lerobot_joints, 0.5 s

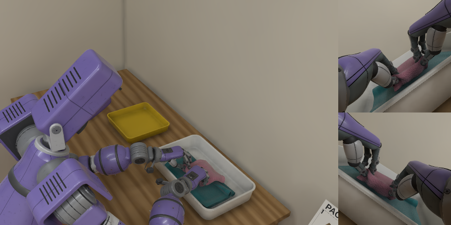R joints 61 28 -49 95 -7 -38 56, 640 -49 860, 55 21 -81, 80 18 58, 1, tips 18 40 124, 22 56 127, 3 55 125, -13 47 122. L joints 49 13 -28 95 2 -37 24, 640 41 860, 54 -22 -81, -80 19 -58, 2, tips 12 -41 123, 21 -56 127, 5 -59 127, -13 -48 121. Torso joints 410. Base. Camera -190 -965 2022, 48 67 -57, 83 -56 5
{"right_j1.pos": 60.6, "right_j2.pos": 27.5, "right_j3.pos": -49.4, "right_j4.pos": 95.5, "right_j5.pos": -7.3, "right_j6.pos": -38.1, "right_j7.pos": 56.3, "right_grip.pos": 1, "right_thumb_x.pos": 18.2, "right_thumb_y.pos": 39.5, "right_thumb_z.pos": 124.2, "right_index_x.pos": 21.7, "right_index_y.pos": 56.3, "right_index_z.pos": 127.3, "right_middle_x.pos": 3.1, "right_middle_y.pos": 55.2, "right_middle_z.pos": 124.5, "right_ring_x.pos": -12.8, "right_ring_y.pos": 47.3, "right_ring_z.pos": 121.9, "left_j1.pos": 49.3, "left_j2.pos": 12.9, "left_j3.pos": -28.0, "left_j4.pos": 94.9, "left_j5.pos": 1.9, "left_j6.pos": -37.4, "left_j7.pos": 24.2, "left_grip.pos": 2, "left_thumb_x.pos": 12.2, "left_thumb_y.pos": -41.0, "left_thumb_z.pos": 123.4, "left_index_x.pos": 21.4, "left_index_y.pos": -56.1, "left_index_z.pos": 127.1, "left_middle_x.pos": 4.6, "left_middle_y.pos": -59.3, "left_middle_z.pos": 127.0, "left_ring_x.pos": -12.6, "left_ring_y.pos": -48.0, "left_ring_z.pos": 121.5, "t1.pos": 410.1, "forward.pos": 0.0, "left.pos": 0.0, "turn_left.pos": 0.0}

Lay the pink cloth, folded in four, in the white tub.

{"right_j1.pos": 59.9, "right_j2.pos": 27.7, "right_j3.pos": -49.3, "right_j4.pos": 95.7, "right_j5.pos": -7.7, "right_j6.pos": -37.9, "right_j7.pos": 56.4, "right_grip.pos": 24, "right_thumb_x.pos": 14.7, "right_thumb_y.pos": 26.3, "right_thumb_z.pos": 123.9, "right_index_x.pos": 21.2, "right_index_y.pos": 67.2, "right_index_z.pos": 124.6, "right_middle_x.pos": 4.5, "right_middle_y.pos": 66.7, "right_middle_z.pos": 125.2, "right_ring_x.pos": -12.3, "right_ring_y.pos": 64.3, "right_ring_z.pos": 121.7, "left_j1.pos": 48.6, "left_j2.pos": 13.0, "left_j3.pos": -28.0, "left_j4.pos": 95.3, "left_j5.pos": 1.8, "left_j6.pos": -37.3, "left_j7.pos": 24.2, "left_grip.pos": 26, "left_thumb_x.pos": 15.4, "left_thumb_y.pos": -25.9, "left_thumb_z.pos": 124.3, "left_index_x.pos": 21.5, "left_index_y.pos": -67.6, "left_index_z.pos": 126.0, "left_middle_x.pos": 4.4, "left_middle_y.pos": -66.3, "left_middle_z.pos": 125.2, "left_ring_x.pos": -12.7, "left_ring_y.pos": -65.6, "left_ring_z.pos": 122.0, "t1.pos": 410.1, "forward.pos": -0.1, "left.pos": 0.1, "turn_left.pos": 0.0}
